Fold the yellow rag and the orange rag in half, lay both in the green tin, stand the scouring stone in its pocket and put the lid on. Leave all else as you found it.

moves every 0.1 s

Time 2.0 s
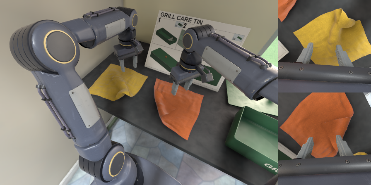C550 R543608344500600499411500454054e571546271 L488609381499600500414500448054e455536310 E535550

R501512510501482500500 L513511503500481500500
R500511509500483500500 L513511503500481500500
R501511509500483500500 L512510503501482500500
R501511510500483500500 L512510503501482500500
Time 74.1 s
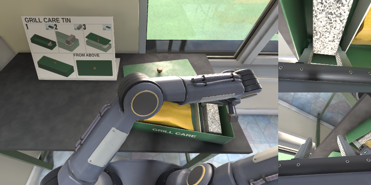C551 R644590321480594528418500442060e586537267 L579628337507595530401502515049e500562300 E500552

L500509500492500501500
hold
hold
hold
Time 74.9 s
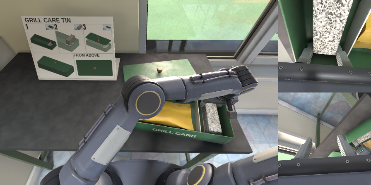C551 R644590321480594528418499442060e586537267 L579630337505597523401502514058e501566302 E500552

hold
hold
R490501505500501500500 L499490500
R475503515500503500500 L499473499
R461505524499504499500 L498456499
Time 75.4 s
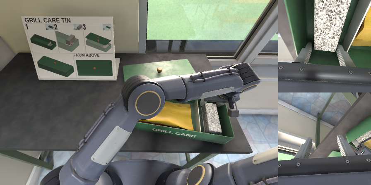C551 R639591324480594528417499444060e584536265 L579626337505597523401502514059e501565302 E500552

R455507527499505499500 L496449499
R452508530499505499500 L488451500501502500500
R451508531499506500500 L474460502501506500500
R450508531499505500500 L459472504501509500500
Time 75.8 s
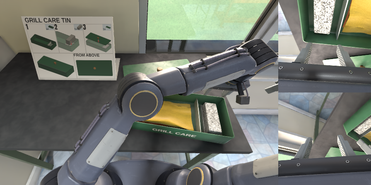C551 R621594336483595527414499450060e580534260 L575607338506597524402502518059e497559299 E500552

R451508531499505499500 L450483505501510499500e444469510
R451508530499505499500 L447489505502510499500e440472508
R452508530499506500500 L447492505502511500500
R452508530499506500500 L448492504501511500500
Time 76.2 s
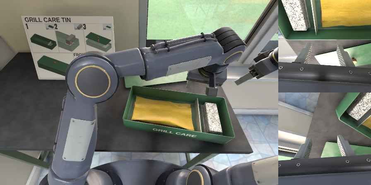C551 R602598348486595527410499456060e580534260 L555602340511596525405502532059e474546302 E500552

R451509531499506500500 L446493505501511500500
R451508530500505499500 L446492505501510499500
R452508530500505500500 L447492505501510500500
R451508530499505500500 L446492504501511500500
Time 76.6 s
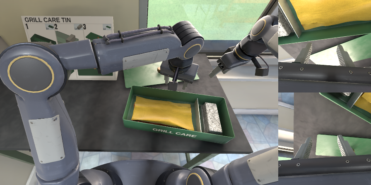C551 R582602361489596527407499463060e580535268 L533599342515596524411502546059e452540298 E500552

R452508531499506500500 L446492505501511500500
R451508531499506499500 L446492505501510500500
R451508531499506499500 L446492505501510499500
R451508530499505500500 L446492504501511499500e461497476
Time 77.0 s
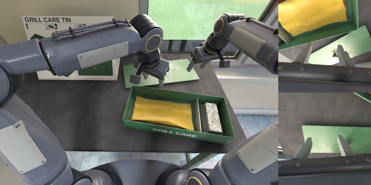C551 R562606374492596525404500471060e576537282 L511596344520595523419502559059e434537289 E500552

R452508530500505500500 L447492504502511500500
R453508530500505499500 L448493504502511500500
R453509530499506499500 L448492504501511500500
R454508529499506500500 L446492505501511500500
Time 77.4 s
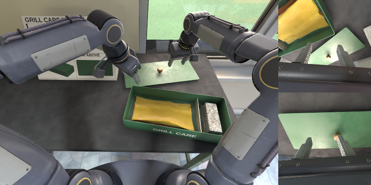C551 R543609387495597524402500478060e567541298 L490593346524594522429501571059e422536277 E500552

R458507526500505500500 L447492505501511500500
R470505518500503500500 L450493504501510500500
R485502509 L455493503501509500500
R497500502 L469495502501507500500
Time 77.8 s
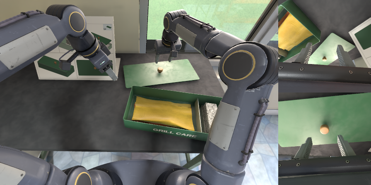C551 R530612395496597523401500483060e559546307 L470590348528594520440501580059e419535266 E500552

L484497501
hold
R501499499
hold
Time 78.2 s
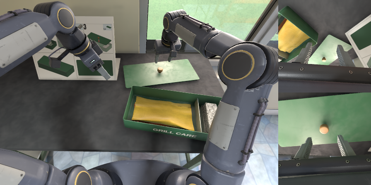C551 R530612395496597524401500483060e559546307 L466590349528594519443500582059e418535265 E500552

hold
hold
L501500498
hold
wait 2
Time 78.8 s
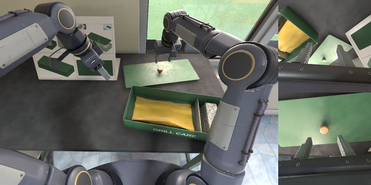C551 R530612395496597524401500483060e559546307 L466590349528594519442500582059e418535265 E500552

R499517503
R498534508
R499542509
R499535508
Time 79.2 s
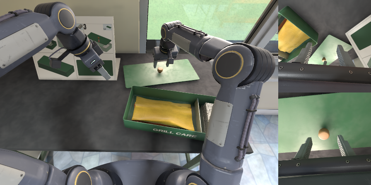C551 R530625398496597523401500483060e558549311 L466590349528594519442500582059e418535265 E500552

R499531506
R499526506
R500516504
hold
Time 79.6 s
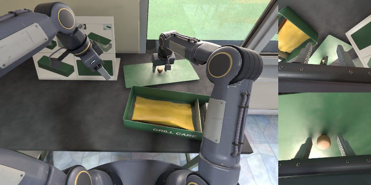C551 R529634400496597523401500483060e557553315 L466590349528594519442500582059e418535265 E500552

hold
R500498498501500500460
R500499499500500500460
R500499499500500500460
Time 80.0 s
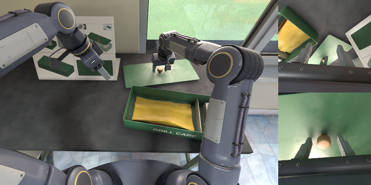C551 R529634400496597524401500483060e557553315 L466590349528594519442500582059e418535265 E500552

hold
hold
R501499499500500500460
R500499499500500500467
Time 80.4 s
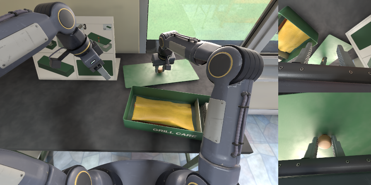C551 R529634400496597524401500483030e557553315 L466590349528594519442500582059e418535265 E500552

hold
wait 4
R500482499
R500464498
R501450493501501500500
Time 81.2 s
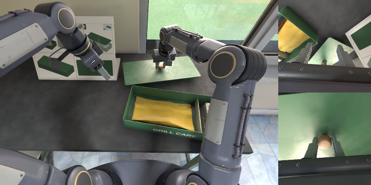C551 R529625399496597524401500483030e557552314 L466590349528594519442500582059e418535265 E500552

R503450484501502500500
R506457471501505500500
R508467460501507500500
R509474453501507499500
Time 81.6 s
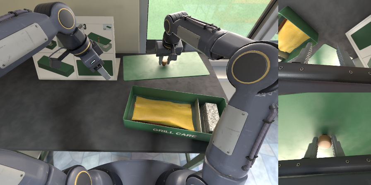C551 R532610387498597525400501491030e560543302 L466590349528594519442500582059e418535265 E500552

R509477451501507499500
R509481450501507500500
R510485449501508500500
R510490448501508499500
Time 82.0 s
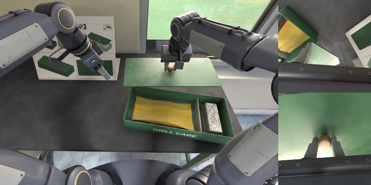C551 R536603367502596527400502502030e566534283 L466590349528594519442500582059e418535265 E500552

R510495447501508499500
R510501448501507500500
R510504448501507500500
R508505452501507499500
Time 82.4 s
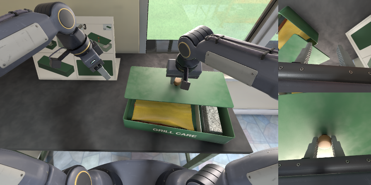C551 R540604347506596529401502512030e574532265 L466590349528594519442500582059e418535266 E500552

R507504459501506499500
R504502475
R502500490500501500500
hold
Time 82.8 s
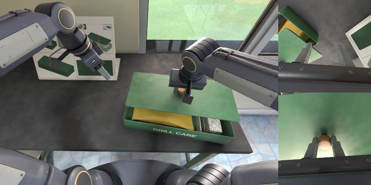C551 R541605338507595529401503517030e579533257 L466590349528594519442500582059e418535266 E500552

hold
R498504486
R496510475
R496512473
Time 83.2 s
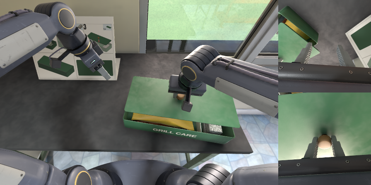C551 R540608332508595529401503517030e580534254 L466590349528594519442500582059e418535266 E500552

R497511481
R498511490
R498510495
R496506495
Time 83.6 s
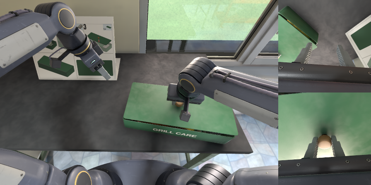C551 R539613328507595529401503517030e581534252 L466590349528594519442500582059e418535266 E500552

R494502494
R495502495497500502500
R497505498495500504500
R499509499
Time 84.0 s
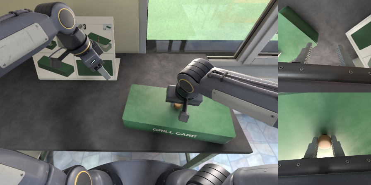C551 R538615328505597525401501517031e580534254 L466590349528594519442500582059e418535266 E500552

R500510500498500502500
R500512500
R500513499
R500514499
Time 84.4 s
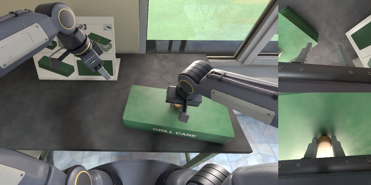C551 R539618328504597525401500517031e580534255 L466590349528594520442500582059e418535266 E500552

hold
hold
R500504499
R500498499
R500497499
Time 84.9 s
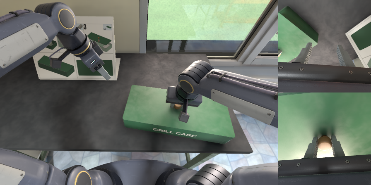C551 R539617328504597524401500517031e580534255 L466590349528594519442500582059e418535266 E500552

hold
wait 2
R500498499500500500529
hold
hold
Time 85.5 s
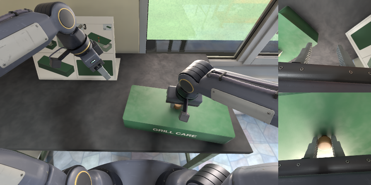C551 R539618328504597524401500517030e580534255 L466590349528594519442500582059e418535266 E500552

hold
hold
hold
R500497498
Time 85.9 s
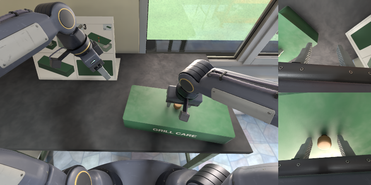C551 R539617328504597524401500517059e580534255 L466590349528594519442500582059e418535266 E500552

R500484495
R500469491
R502458489
R505452488
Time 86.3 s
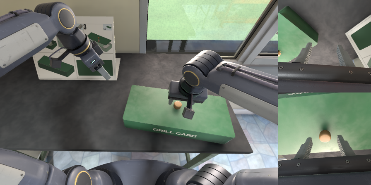C551 R539606325504597524401500517059e583535250 L466590349528594519442500582059e418535266 E500552

R509452487
R512453487
R513457488
R511464490
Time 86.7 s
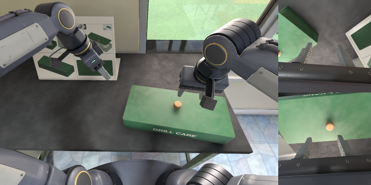C551 R543588321504597524401500517059e587537243 L466590349528594519442500582059e418535266 E500552

R506478494
hold
R500499499
hold
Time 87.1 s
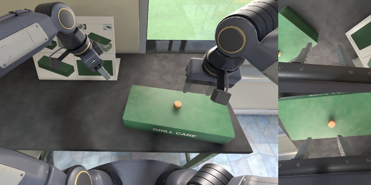C551 R545582319504597524401500517059e587538242 L466590349528594519442500582059e418535266 E500552

hold
hold
hold
hold
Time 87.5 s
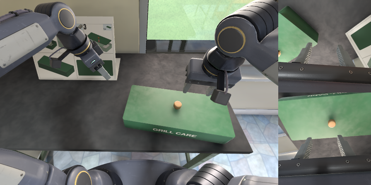C551 R545582319504597524401500517059e587538242 L466590349528594519442500582059e418535266 E500552

hold
hold
hold
hold
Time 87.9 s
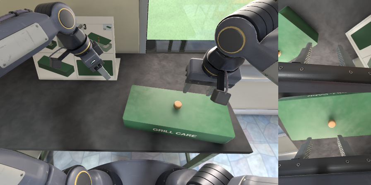C551 R545582319504597524401500517059e587538243 L466590349528594519442500582059e418535266 E500552

done
